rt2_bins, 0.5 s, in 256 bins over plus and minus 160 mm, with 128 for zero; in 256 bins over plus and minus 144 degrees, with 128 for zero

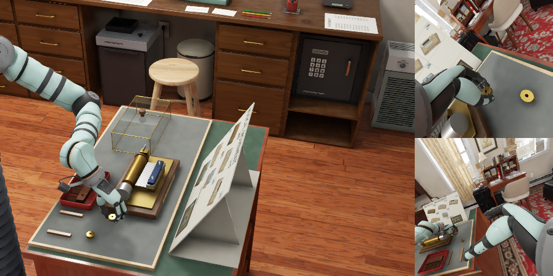R 411 -136 1079, -5 91 -41, 99 1 -10, 81, tips 13 -10 103, 18 89 104, 3 90 105. L 520 226 860, 0 0 -100, -97 -26 0, 16, tips 13 -26 104, 18 -54 105, 3 -54 105. Base. Camera 1328 -485 1894, -46 67 -58, 81 59 4

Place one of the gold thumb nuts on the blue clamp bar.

0 128 128 128 128 128 128 0 128 128 128 128 128 128 128 128 128 128 132 141 128 128 147 252 128 128 128 128 128 128 128 128 128 128 128 128
